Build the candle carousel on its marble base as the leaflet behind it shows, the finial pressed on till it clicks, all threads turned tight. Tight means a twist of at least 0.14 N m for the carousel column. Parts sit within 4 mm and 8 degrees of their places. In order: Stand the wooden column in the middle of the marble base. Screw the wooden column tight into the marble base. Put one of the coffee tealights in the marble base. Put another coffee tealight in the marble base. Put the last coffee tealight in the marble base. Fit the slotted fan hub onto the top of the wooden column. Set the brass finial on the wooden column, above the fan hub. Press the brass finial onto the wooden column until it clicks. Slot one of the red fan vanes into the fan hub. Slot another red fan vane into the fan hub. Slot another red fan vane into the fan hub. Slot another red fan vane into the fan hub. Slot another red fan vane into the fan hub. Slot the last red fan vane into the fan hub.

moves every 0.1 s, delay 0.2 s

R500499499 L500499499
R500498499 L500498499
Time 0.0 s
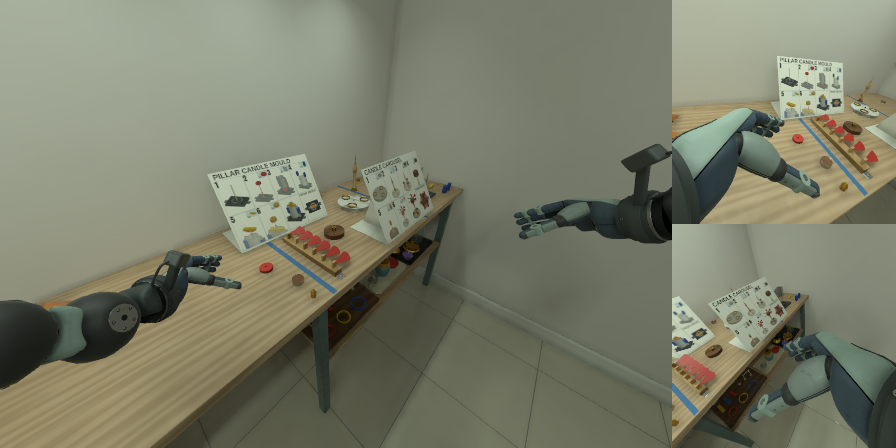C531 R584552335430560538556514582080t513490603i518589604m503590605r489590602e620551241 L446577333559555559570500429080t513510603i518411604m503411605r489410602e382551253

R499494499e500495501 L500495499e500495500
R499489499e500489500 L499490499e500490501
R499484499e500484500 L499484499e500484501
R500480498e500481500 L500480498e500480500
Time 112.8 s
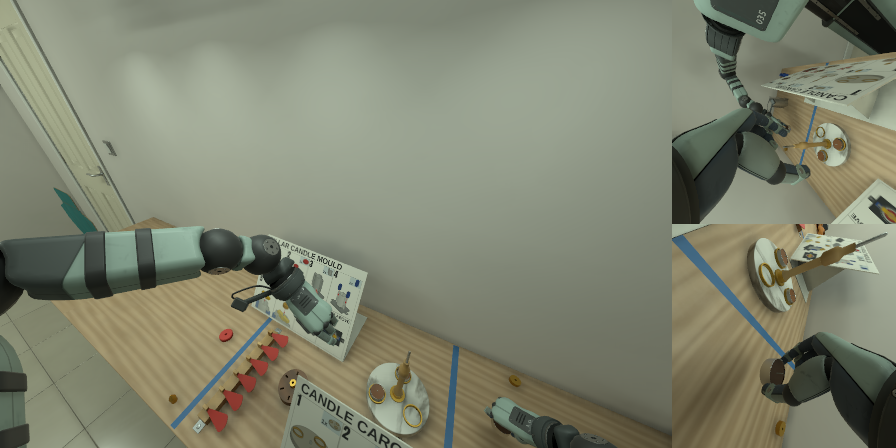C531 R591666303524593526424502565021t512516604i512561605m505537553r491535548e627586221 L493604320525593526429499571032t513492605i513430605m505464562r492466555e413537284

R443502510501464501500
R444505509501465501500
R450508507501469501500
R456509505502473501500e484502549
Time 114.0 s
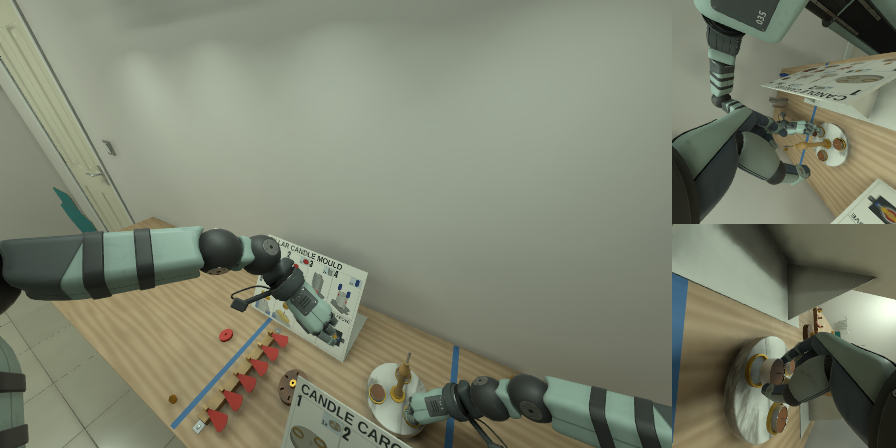C531 R550672309493593537402499482021t512516604i512561605m505537553r491535547e619583263 L493604320525593526429499571032t513492605i513430605m505464562r492466555e413537284

R498503498
R497505498
R498505498
hold
R500501499
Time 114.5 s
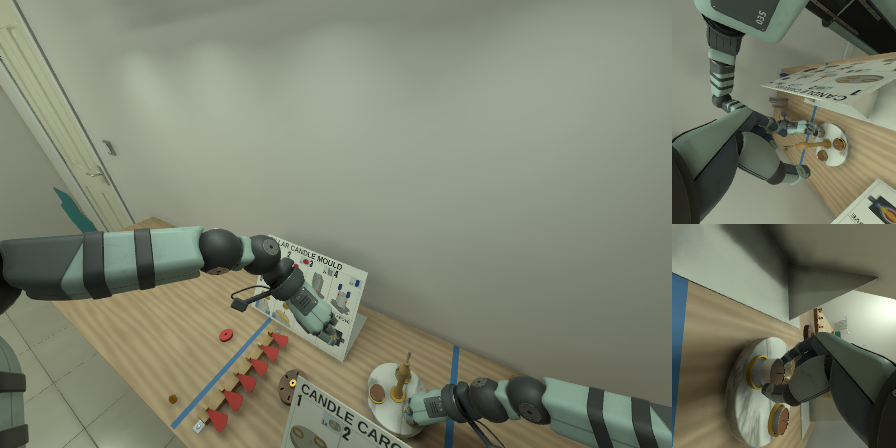C531 R550673309493593537402499482021t512516604i512561605m505537553r491535547e618583263 L493604320525593526429499571032t513492605i513430605m505464562r492466555e413537284

hold
hold
hold
R500503500499500500500
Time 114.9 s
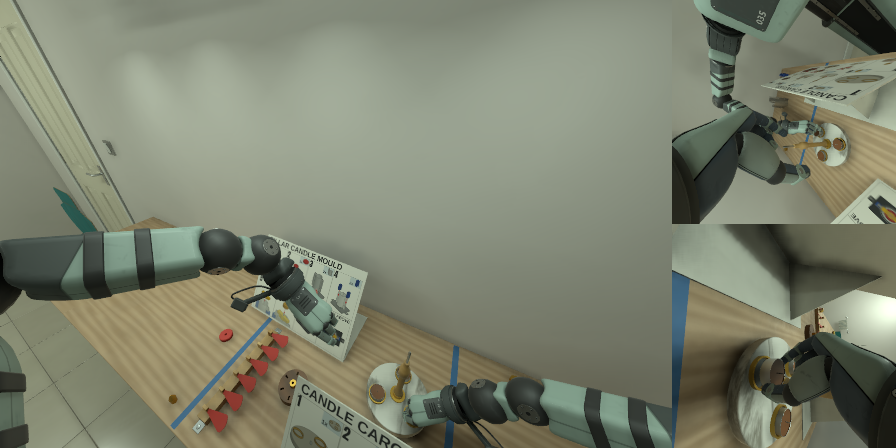C531 R550674309493593537402499483021t512516604i512561605m505537553r491535547e618584263 L493604320525593526429499571032t513492605i513430605m505464562r492466555e413537284

R500506500
R500507499
R499506498
R499504499
hold
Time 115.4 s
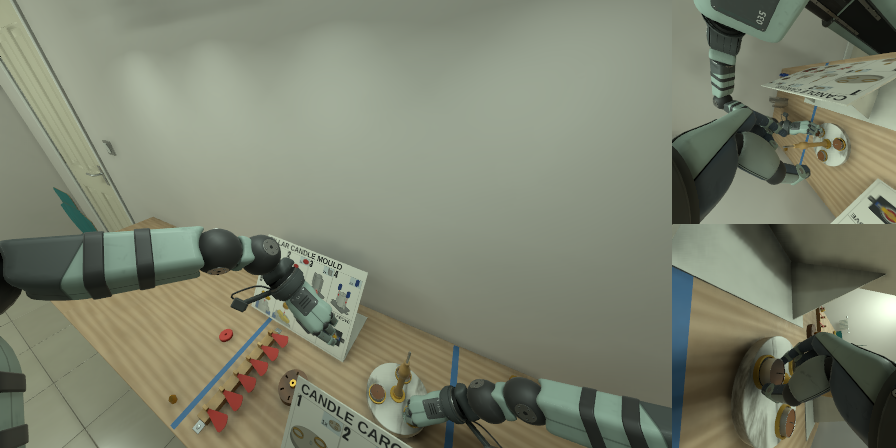C531 R550676309493593536402499482021t512516604i512561605m505537553r491535547e618585265 L493604320525593526429499571032t513492605i513430605m505464562r492466555e413537284

R500500499
hold
hold
hold
R500501499t500509499i502491499r500501500
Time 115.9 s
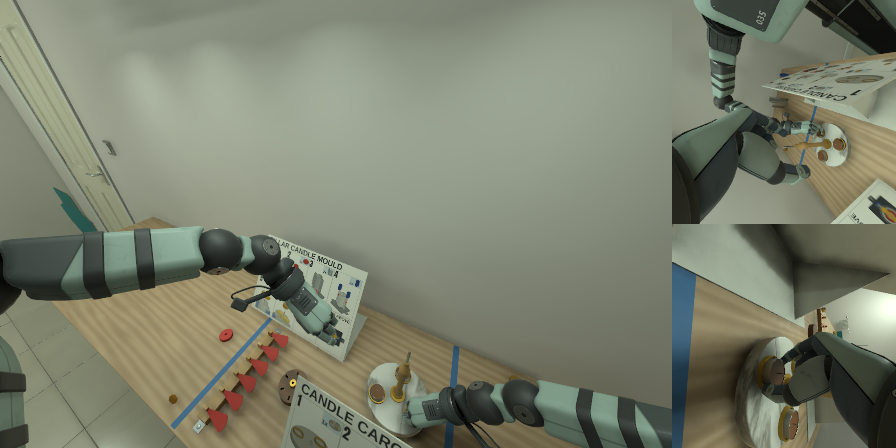C531 R550677309493593536402499482021t512516604i512561605m505537553r491535547e617585265 L493604320525593526429499571032t513492605i513430605m505464562r492466555e413537284

Rt500503500i501497500r500501500
Rt500499500i500501500r500499500
Rr500499500
R500500499t501499500i500501500
Ri500501500
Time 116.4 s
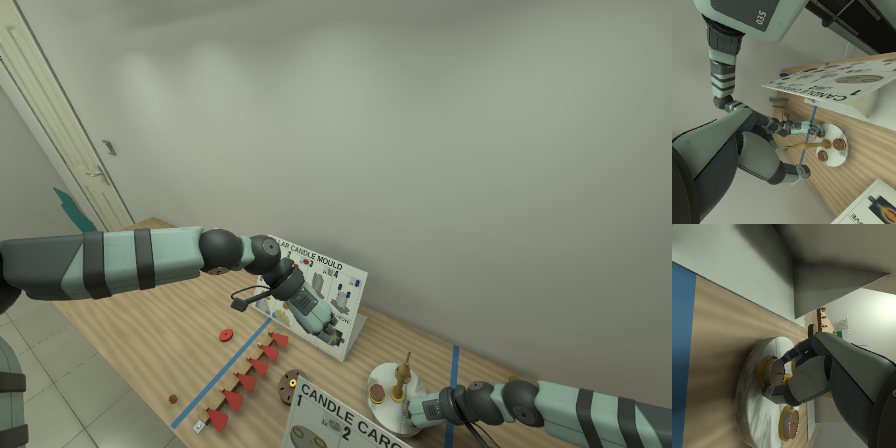C531 R550677309493593537402499483023t511514605i512562606m505537553r491536547e617585265 L493604320525593526429499571032t513492605i513430605m505464562r492466555e413537284

Rt500497500i500503500
Rt501493500i501508500m500499503r500500502
R499500499t501493500i501510500m500499506r500499504
Rt501496500i501510500m500499506r500499505
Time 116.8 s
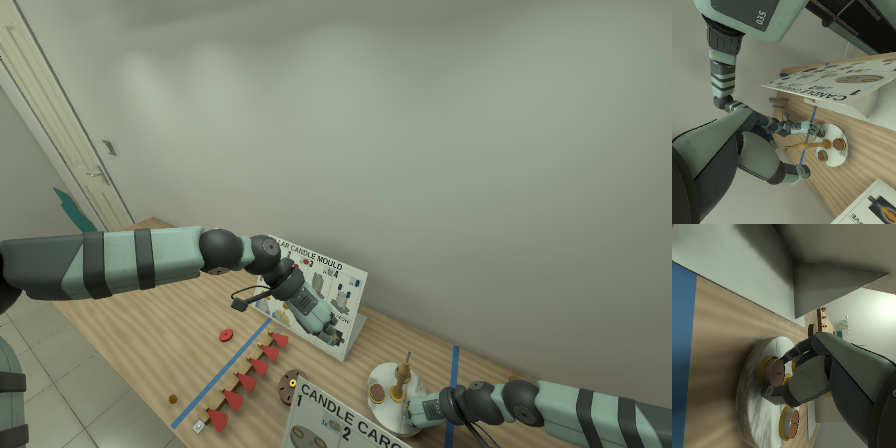C531 R550677309493593536402499483027t512512605i512565605m505537553r491535548e617585265 L493604320525593526429499571032t513492605i513430605m505464562r492466555e413537284

Ri500503500m500500505r500499505
Ri500499500m500500504r501500504
Ri500497500
Rm500500502r500500502
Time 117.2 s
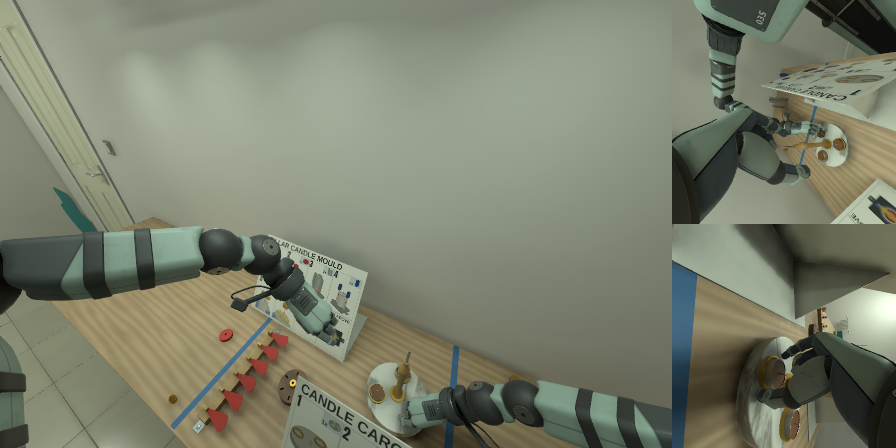C531 R550677309493593536402499483035t513508604i512573605m505536559r491534553e617585265 L493604320525593526429499571032t513492605i513430605m505464562r492466555e413537284

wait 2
Lt500501500i500499500m500500501
Lt500504501i502494501m500499510
Lt500511500i504487500m499491527
Lt500515499i505484499m499467539
Lt500514498i506487498m500450532
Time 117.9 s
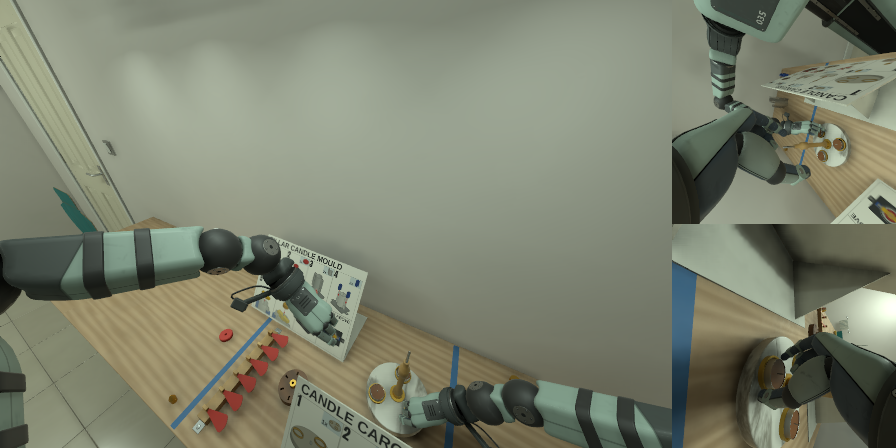C531 R550677309493593536402499482033t513507604i513571605m505536562r491534555e617585265 L493604320525593526429499571037t513494605i513426606m505464568r492466555e413537284

Lm501459516
Lm501475503
Lm501489500
hold
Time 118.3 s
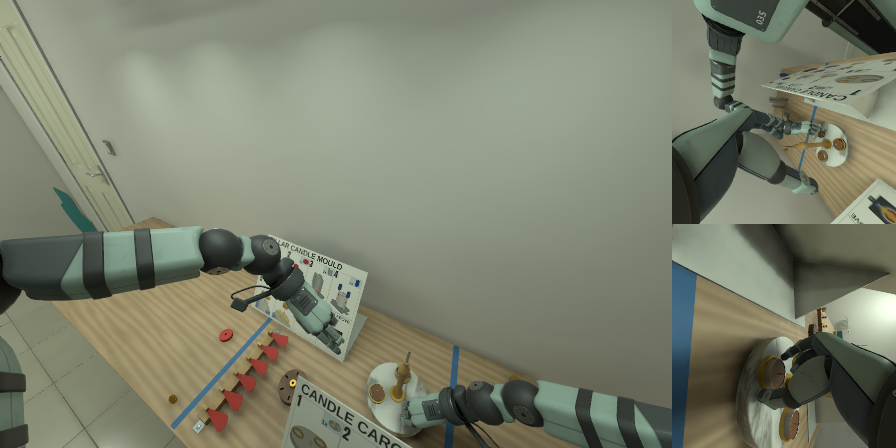C531 R550677309493593536402499482033t513507604i513571605m505536562r491534555e617585265 L493604320525593526429499571080t512509604i519411604m504421605r492466555e413537284

hold
hold
R501490498 L495510504t500492501i500503501m500504500
R505480497499500499500 L491522510t500489501i500507501m500507500
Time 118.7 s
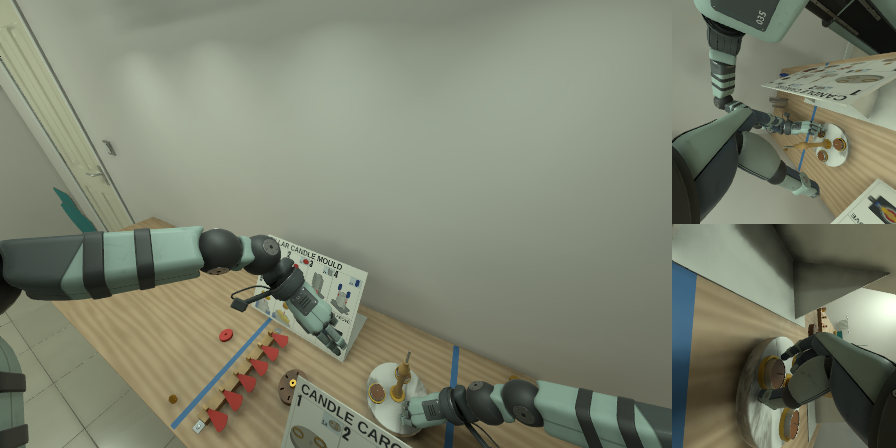C531 R550677309493593536402499483033t513507604i513571605m505536562r491534555e617585265 L493604320525593526429499571080t513510603i520411604m505410606r492466555e413537284

R514470498498500498500 L486533516t500486501i500510501m500510500e501517515
R523464500497500496500 L483539520t500488500i500510500m500511500
R532457501496500496500e510480476 L480546521500499499500t500489500i500510500m500511500
R538452501496499496500e510482473 L478551518t500494500i500510500m500511500
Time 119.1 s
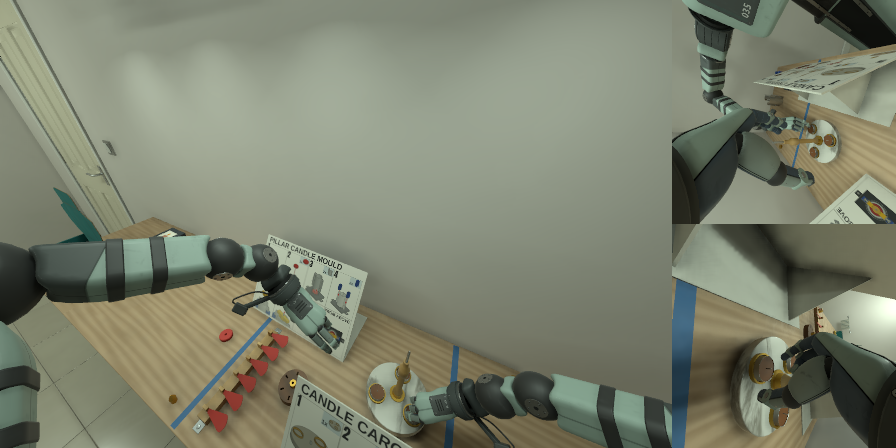C531 R556667309495594534402501483033t513507604i513571605m505536562r491534555e621579259 L488617326525593526429500571063t513496604i520421606m505420606r492466555e413542289

R542451500496499496500e510485473 L477552512501499499500t500494500i500501500m500501500
R544450500 L475553506t500491500i500501500m500501500r500500499
R545452501 L475552500t500498500i500502500m500502500r500500501
R547453501500499500500 L476551496500499500500t500501500i500504500m500505500r500500501
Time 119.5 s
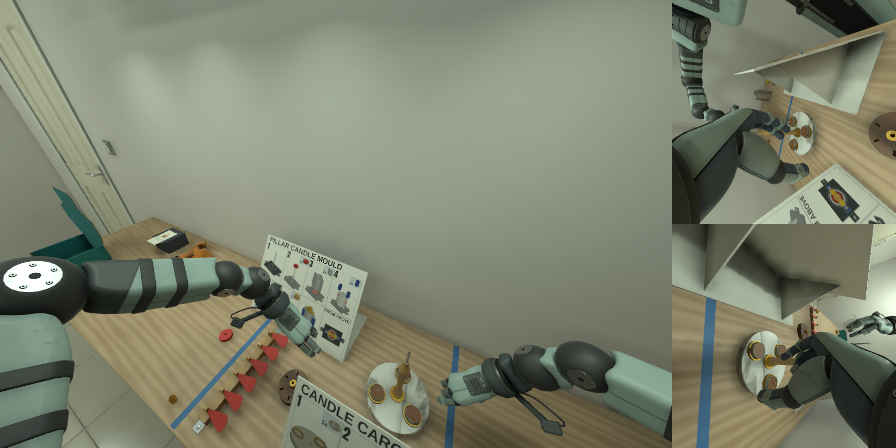C531 R570650309499595530402505481033t513507604i513571605m505536562r491534555e624574249 L480636332526593526429500570049t513489604i520428606m505427606r492466555e413550293

R549453502502499502500 L478546494i500504500m500505500r500500501
R545457503503499503500 L482537494t500499500i500500499m500501500
R533468503502499503500e496479499 L489523495t500494499i500502499m500502499r500500498
R521480502e494471501 L494511497t500501500i500502500m500501500r500500499
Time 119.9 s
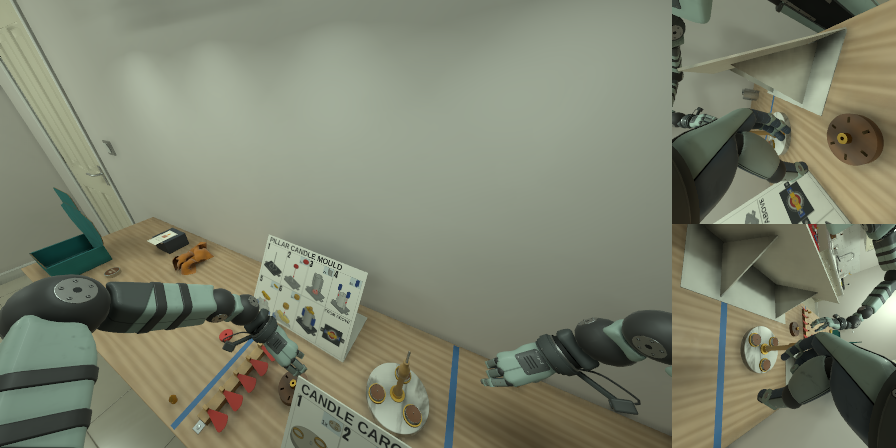C531 R592628310497595532402503481033t513507604i513571605m505536562r491534555e626570240 L470658330526593526428500570044t513488604i520431605m505432606r492466556e411563297

R517485501501500500500e493471500 L496505498
R515486501502500500500e493475500 L497504498r500500501
R514487501501500501500e492477502 L498504498
R514488501501500501500e492480503 L498504498
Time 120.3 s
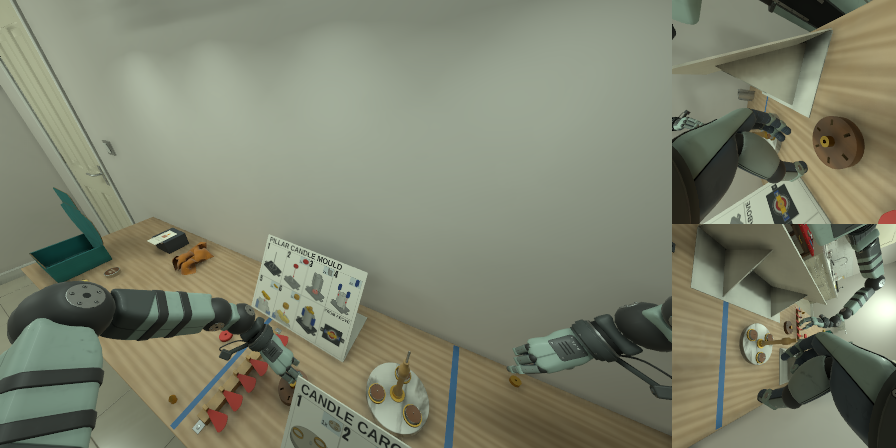C531 R600621311495594534402502480033t513507604i513571605m505536562r491534555e624559239 L468662330526593526428500570042t512488604i520433605m505433606r492466555e411565298

R516486502501500501500e492481504 L497504499
R523479503502500501500e488476507 L497503499
R529473504e485474512 L498503498501500499500
R527475504501499501500e486479513
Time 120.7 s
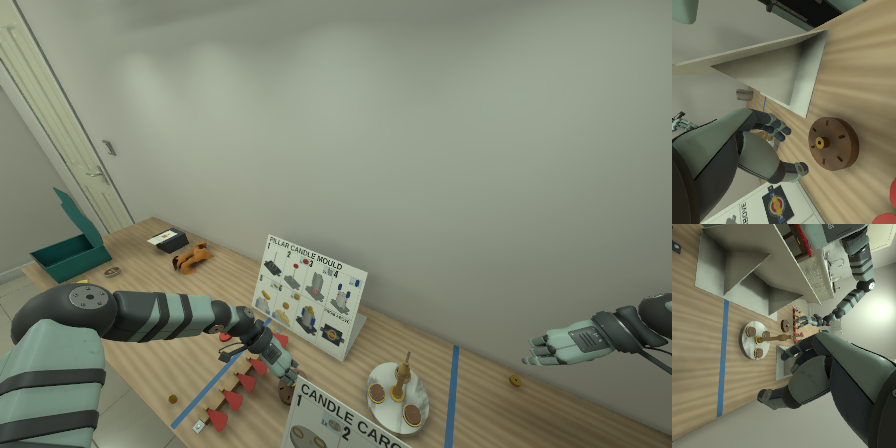C531 R606616313493594535402500480033t513508604i513571605m505536562r491534555e621553240 L467663330525593526428500570043t512489604i520433605m505433606r492466556e410566298

R519482503
R511489501500500500500
R505494500
L499499499
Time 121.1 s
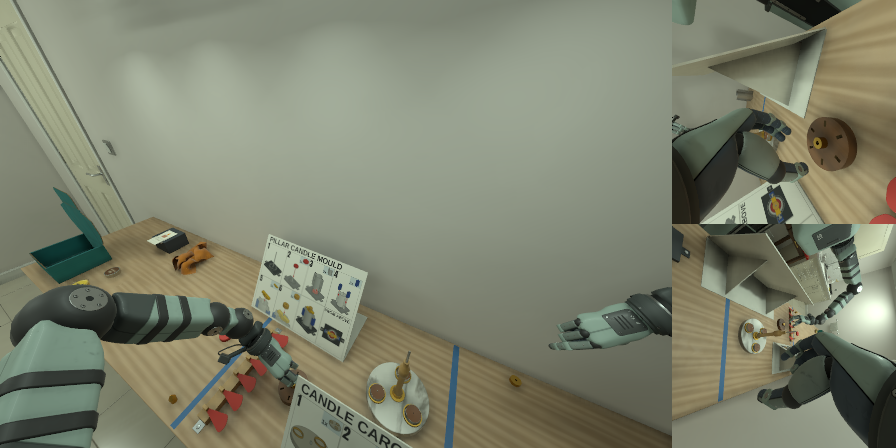C531 R617607314491593536402499479033t513507604i513571605m505536562r491534555e616544244 L467664329526593527428500570043t512489604i520433605m505433606r492466556e410566298

hold
hold
hold
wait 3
R498500499
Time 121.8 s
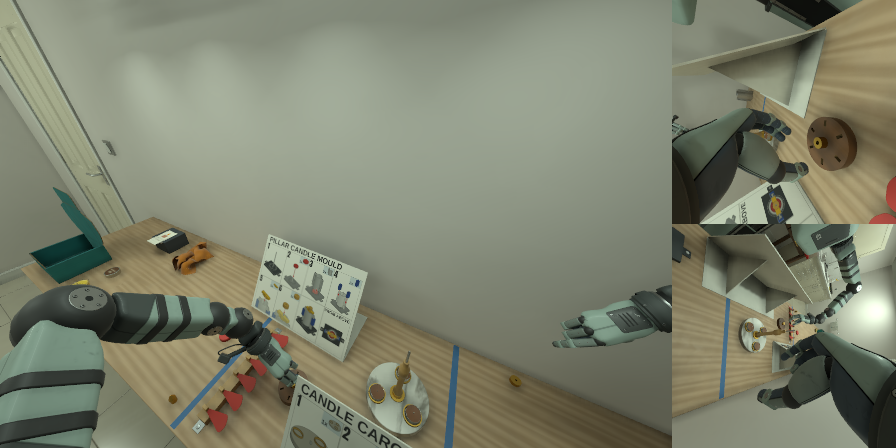C531 R617607315492593536402499480033t513507604i513571605m505536562r491534555e615544244 L467664329526593527428500570043t512489604i520433605m505433606r492466556e410566298

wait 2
L500501499t500499500m500501500
L500507498500499500500t500496500i500504500m500504500
L501514498t500495500i500505500m500506500
L502521498t500495500i500505500
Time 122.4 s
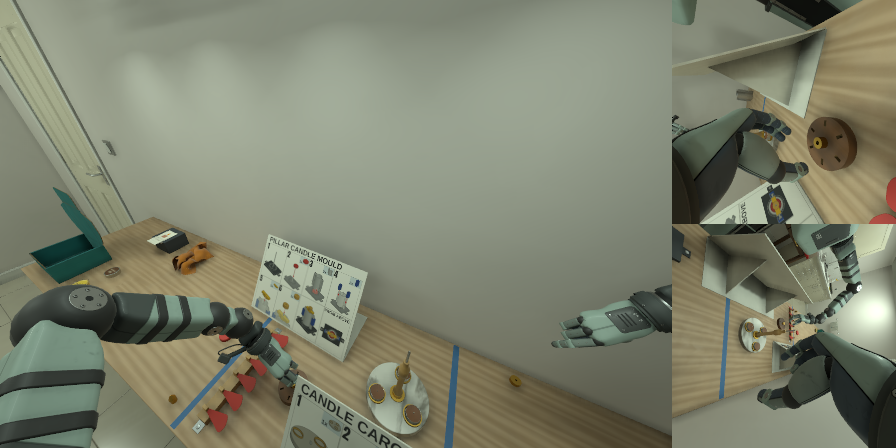C531 R617607315492593536402499480033t513507604i513571605m505536562r491534555e615544244 L467665329526593527428500570042t512488604i520433605m505433606r492466556e410567298

L502524498t500496500i500505500m500506500
L502522497t500496500i500505500m500506500
L502518498t500496500i500505500m500506500e504517504
L501513498t500496500i500505500m500506500
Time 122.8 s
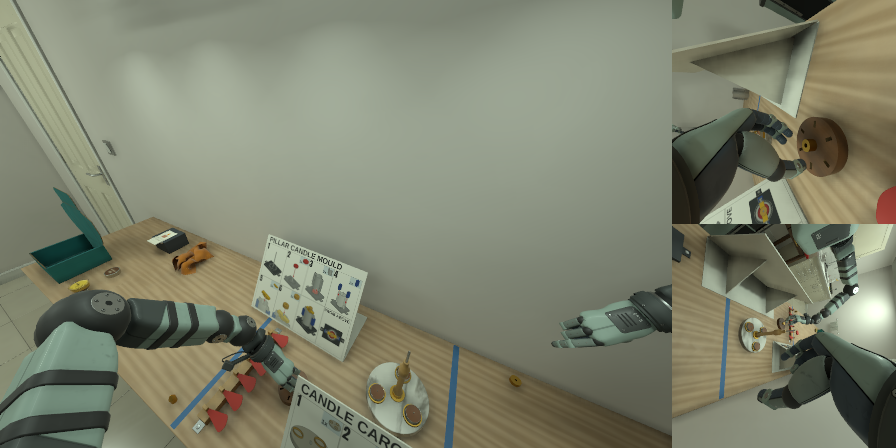C531 R617607315492593536402499480033t513507604i513571605m505536562r491534555e615544244 L468673329526593527428500569030t513483604i520440605m505440606r492466556e413573300

L500509499t500496500i500505500m500506500
L500504499t500496500i500505500m500506500
Lt500495500i500505500m500506500
R499499499 Lt500495500i500505500m500506500
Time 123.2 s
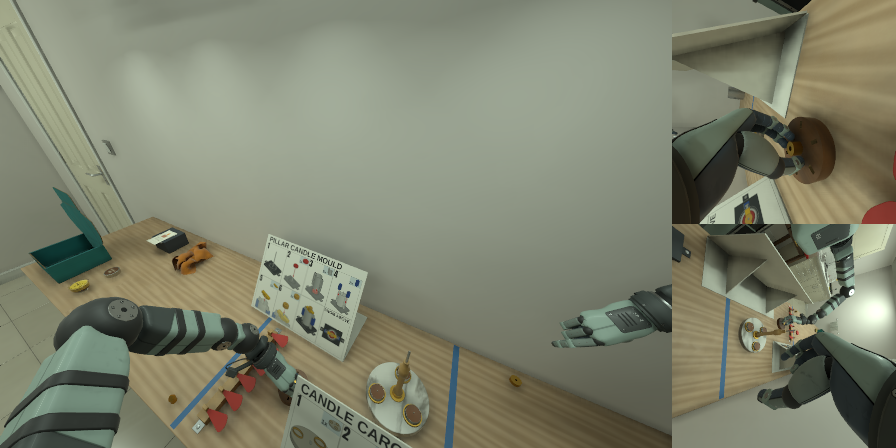C531 R617607315492593536402499480033t513507604i513571605m505536562r491534555e615544244 L469678328526593527428500569021t513479605i520445605m505446606r492466556e413577301

Lt500500499i500506500m500506500
Lt500500499i500506499m500501499
Li500507500
Lt500497499i500502499m500503498
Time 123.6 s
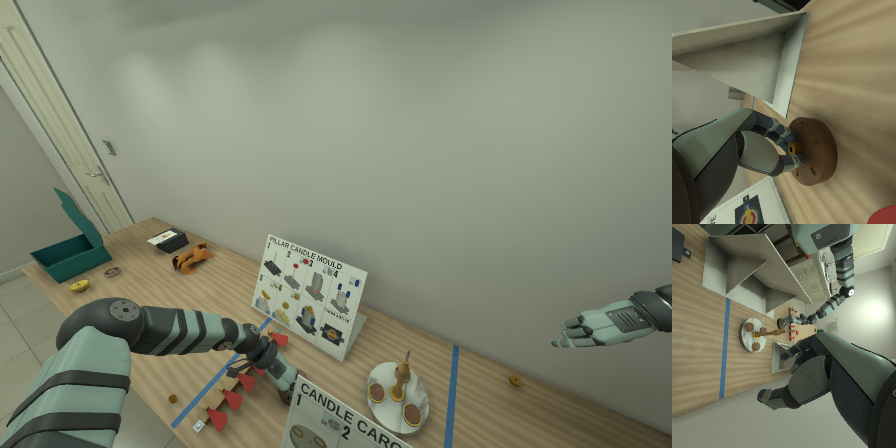C531 R617607315492593536402499480033t513507604i513571605m505536562r491534555e615544245 L469678328526593527428500569013t513477605i520449606m505452606r492466556e413577301

Lt501491498i499503498m500506498r500500499
L497501500t501485496i499505497m499508497r500500497
L499492500500500501500t502484496i499507497
L503480499m499507497
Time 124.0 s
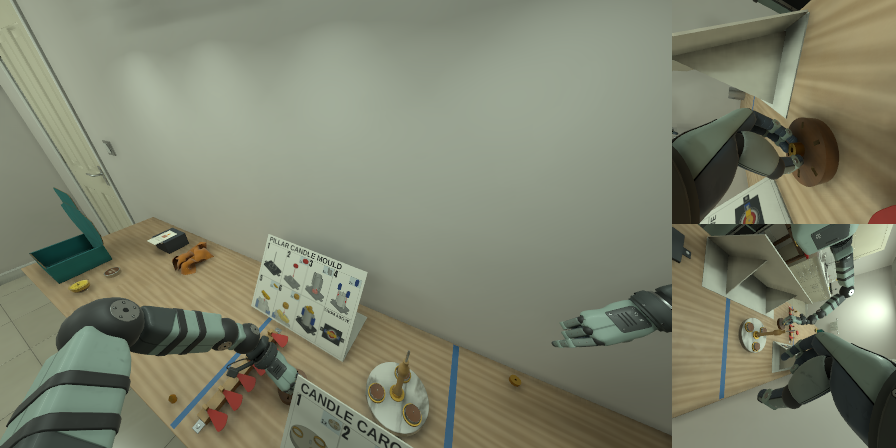C531 R617607315492593536402499480033t513507604i513571605m505536562r491534555e615544245 L469678329526593527428500569011t512477604i520452605m505454605r492466555e413577301

L512466499499502501500t501489497m500504498r500500498
L522458498498504503500t501493498m501501499r500500498
L533451499498505504500t501491497m501502499r500500498
L540448499497505504500t501489497i497509497r500500498e522471503
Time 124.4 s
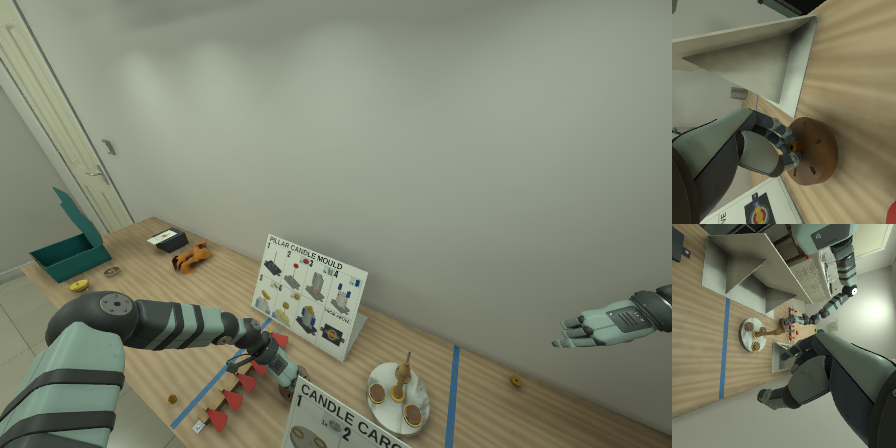C531 R617606315492593536402499480033t513507604i513571605m505536562r491534555e616543244 L473669328525593526429500570007t513474604i521451605m505457604r492466552e415568301

L543447499497505503500t501488497i497510497m500503499r500500498
L544447498498505503500r500500498
L544449497499504502500t501487496i498511496m499504499r500499498
L546450497499503501500
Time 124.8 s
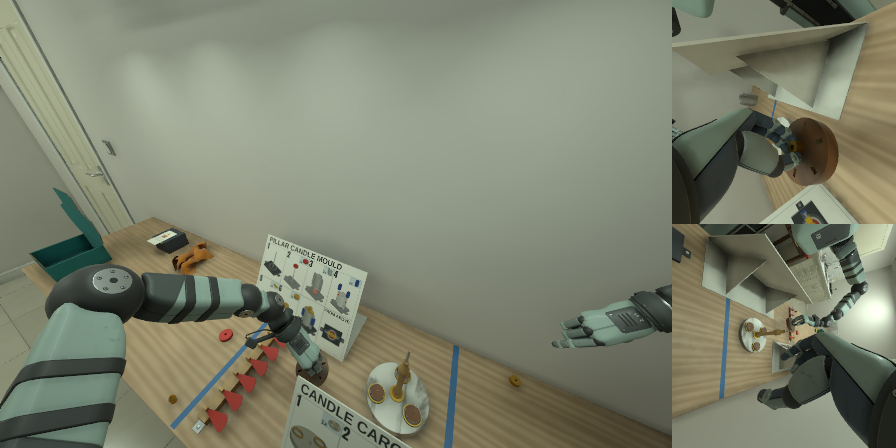C531 R617607315492593536402499480033t513507604i513571605m505536562r491534555e615544244 L489648328522595521434499575007t513474604i520451606m506457604r492466550e425556301

L547451497
L548452496500501498500
L551457493502500496500r500499499
L553463491502499495500e527496501
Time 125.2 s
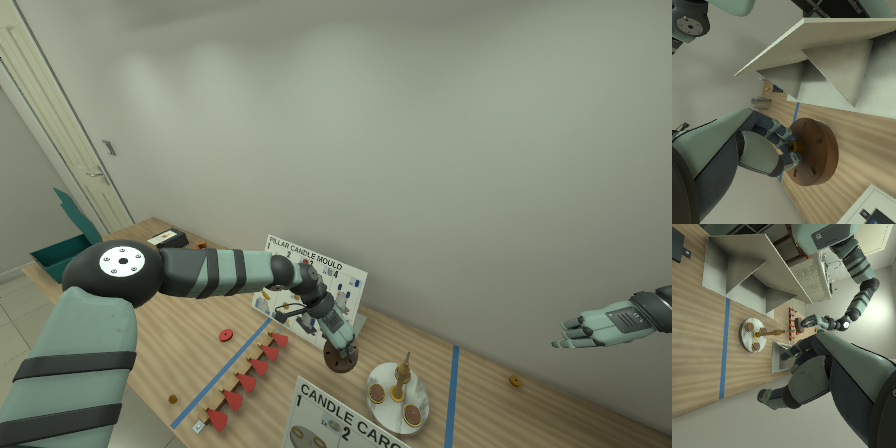C531 R617607315492593536402499480033t513507604i513571605m505536562r491534555e615544244 L509627328521596519437499577006t512474604i521451606m505458605r492465548e436547300

L552477490502499495500e528503504
L549491490502498495500
L540501490502499496500
L528505492501499497500
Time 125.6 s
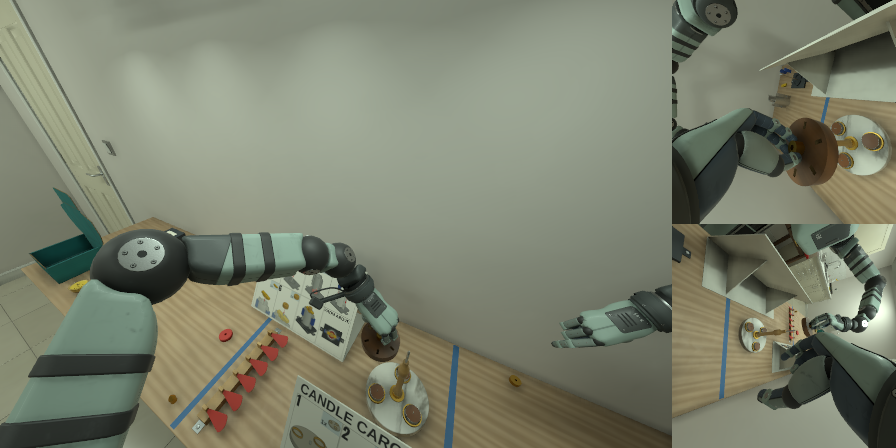C531 R617607315492593536402499480033t513507604i513571605m505536562r491534555e615544244 L528615325526594521436500577006t512474604i521451606m505458605r492464547e444546301

L515504495
L506503497
L501501499
hold
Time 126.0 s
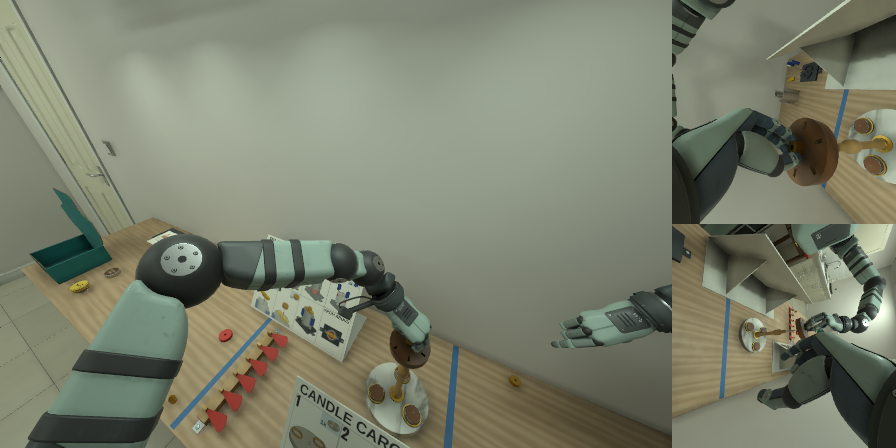C531 R617607315492593536402499480033t513507604i513571605m505536562r491534555e615544244 L542617322529593523435502576006t512474604i521451606m505458605r492464547e453549302

hold
Lt502487496i497512495
hold
hold
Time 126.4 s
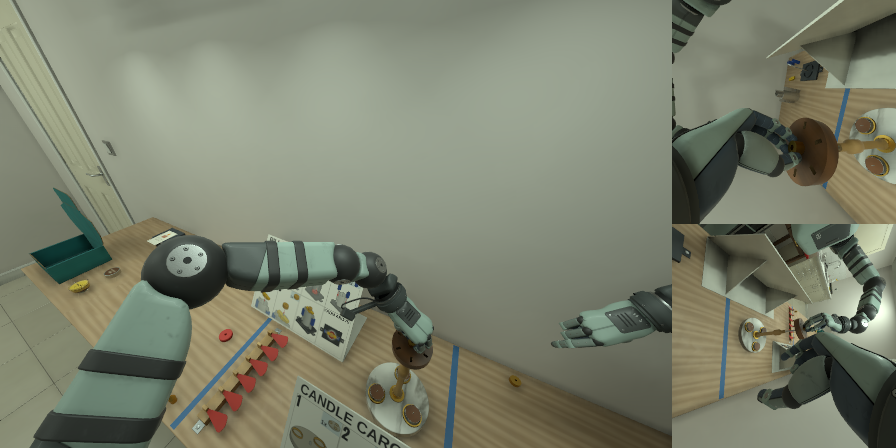C531 R617607315492593536402499480033t513507604i513571605m505536562r491534555e615544244 L542617322529593523435502576006t512474604i521451606m505458605r492464547e453549302

L498499498
L497498498
hold
hold
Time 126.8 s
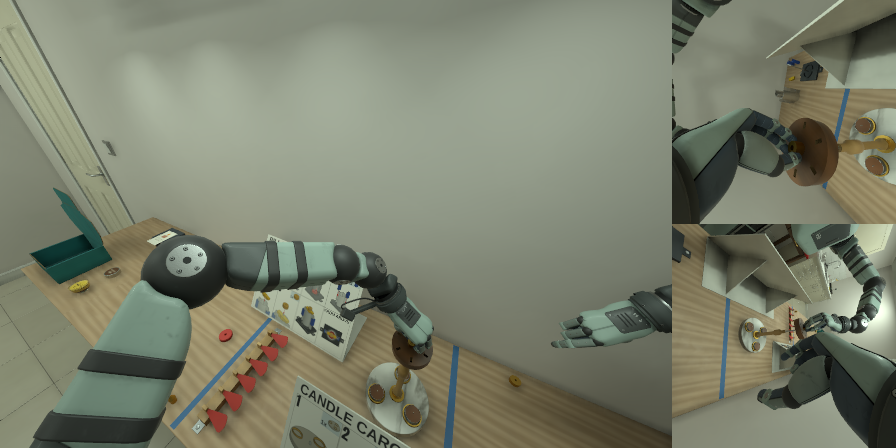C531 R617607315492593536402499480033t513507604i513571605m505536562r491534555e615544244 L542617322529593523435502576006t512474604i520451606m505458605r492464547e453549302

hold
L499500501497500503500
L500502502494500505500
L501503503492500507500
L501502503492500507500
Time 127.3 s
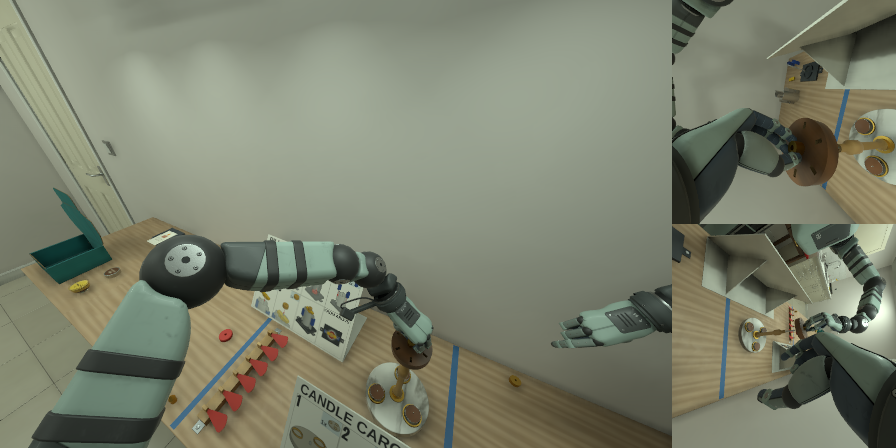C531 R617607315492593536402499480033t513507604i513571605m505536562r491534555e615544244 L542617322528593522435502576006t512474604i520451606m505458605r492464547e454549302

L500501501494500505500
L499501500497500503500
L498501500
hold
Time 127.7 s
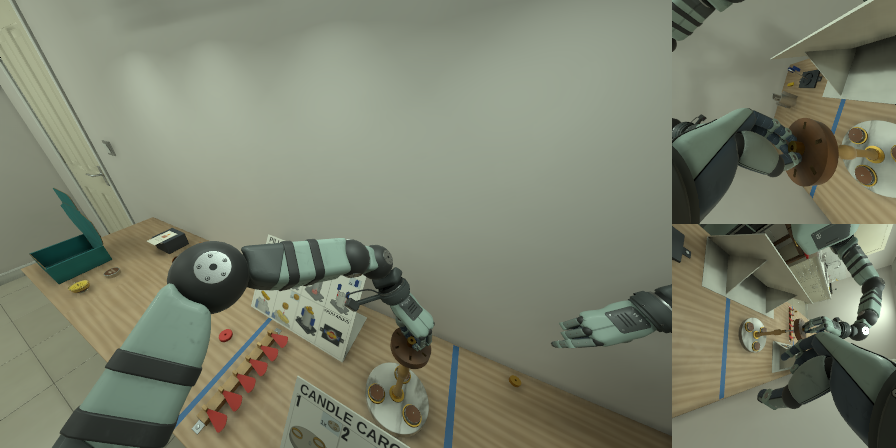C531 R617607315492593536402499480033t513507604i513571605m505536562r491534555e615544244 L542618323520597511435504576006t512474604i520451606m505458605r492464547e460551302

L498500499500500500500
L499500499
hold
hold
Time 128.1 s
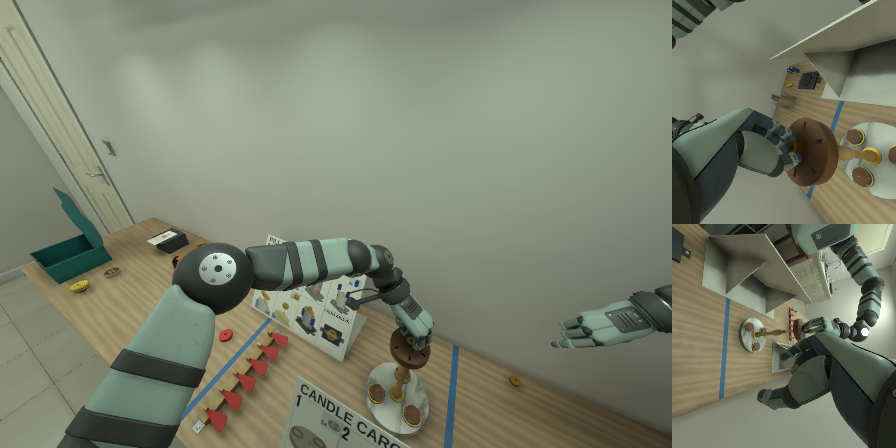C531 R617607315492593536402499480033t513507604i513571605m505536562r491534555e615544244 L542619324518598510435504576006t512474604i520451606m505458605r492464547e461552302

hold
L499501498499500500500
L500502498499500501500
L500503498
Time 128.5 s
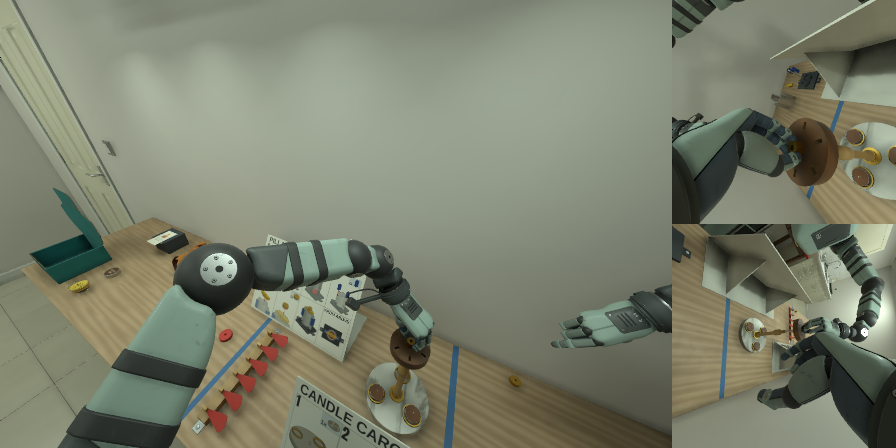C531 R617607315492593536402499480033t513507604i513571605m505536562r491534555e615544244 L542619324518598510435504576006t512474604i520451606m505458605r492464547e461552302

L499502498
L499503498
L498503499
L498503499
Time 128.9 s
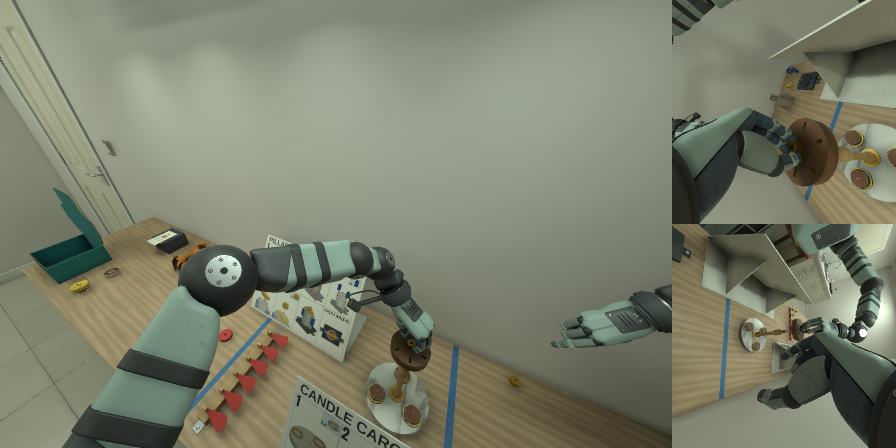C531 R617607315492593536402499480033t513507604i513571605m505536562r491534555e615544244 L543620323517598509435504576006t512474604i520451606m505458605r492464547e462553302

L499503499
L499502499
L499501499
hold
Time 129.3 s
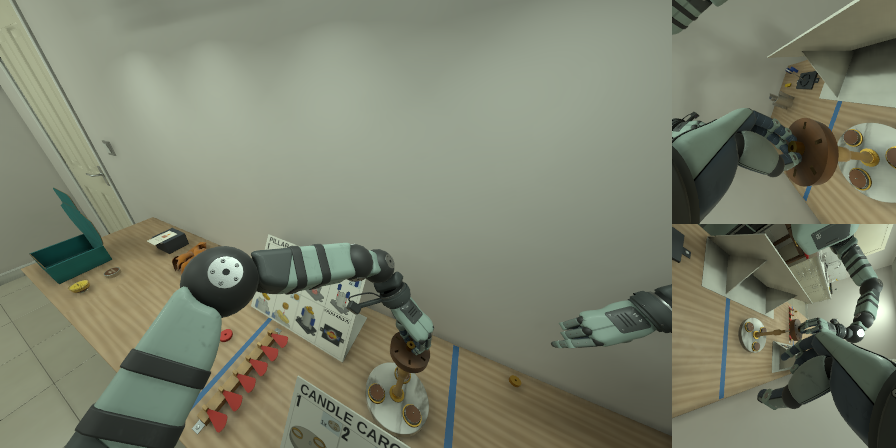C531 R617607315492593536402499480033t513507604i513571605m505536562r491534555e615544244 L543622323517598509435504576006t512474604i520451606m505458605r492464547e462554303

hold
hold
L498503498
L498508499
L499513499
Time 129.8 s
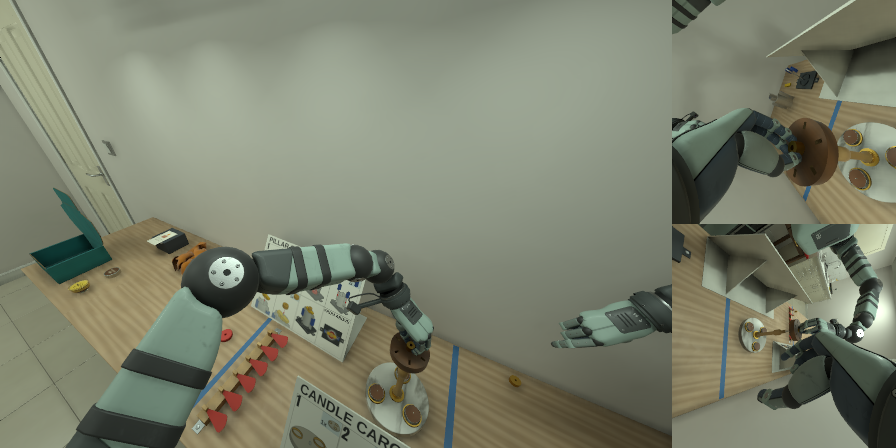C531 R617607315492593536402499480033t513507604i513571605m505536562r491534555e615544244 L543622324517598509435504576006t512474604i520451606m505458605r492464547e462554303

L499514499
L499514499
L499511499
L499508498
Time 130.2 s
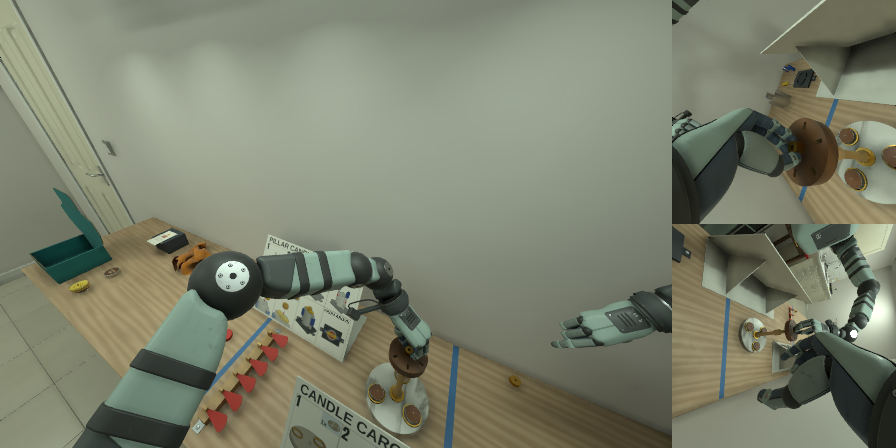C531 R617607315492593536402499480033t513507604i513571605m505536562r491534555e615544244 L543629324517598509435504576006t512474604i520451606m505458605r492464547e463557304

L498506498t503489497m500501499
Lt503491498i498510496m501500500
hold
L499500499
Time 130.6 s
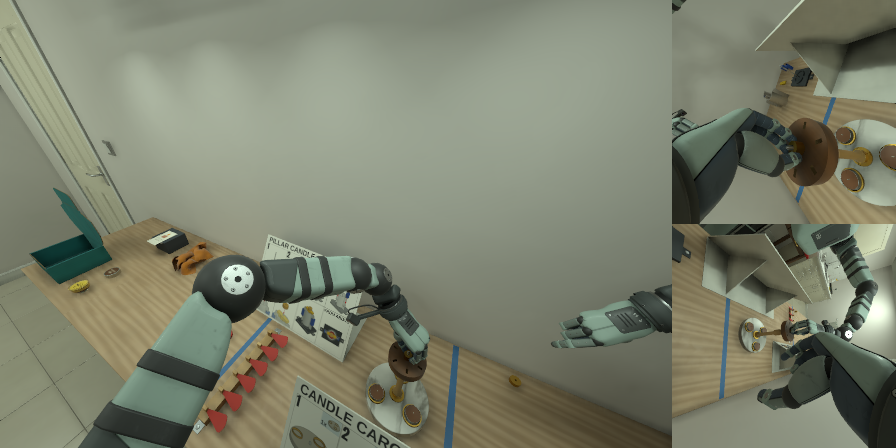C531 R617607315492593536402499480033t513507604i513571605m505536562r491534555e615544244 L543631323517598509435504576007t513474604i520451606m505458604r492464547e463558304

Li498510497
hold
Lt502489497i498511496
Lt501491498i498508497
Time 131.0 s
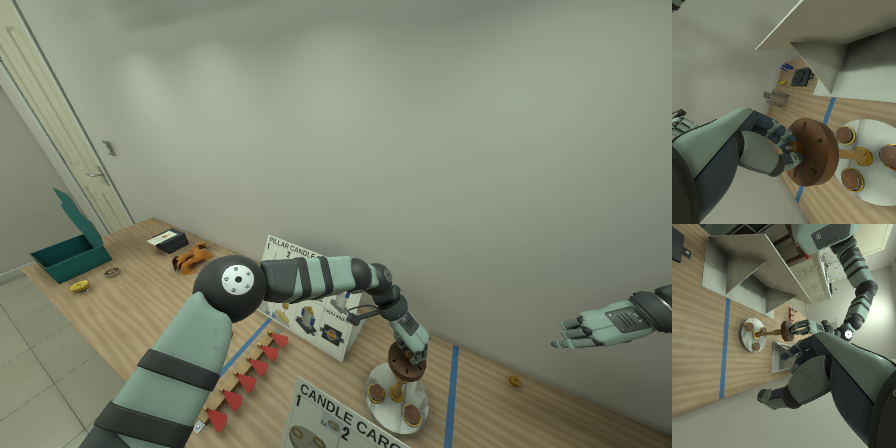C531 R617607315492593536402499480033t513507604i513571605m505536562r491534555e615544244 L543631324517598509435504576007t513475604i520451606m506458605r492464547e464559304

L498501499t500497499i499503499
Lt500501500i500499500m500499500
hold
L498500499t500501500i500499500m500498500
Lt501501500i500499500m500498500
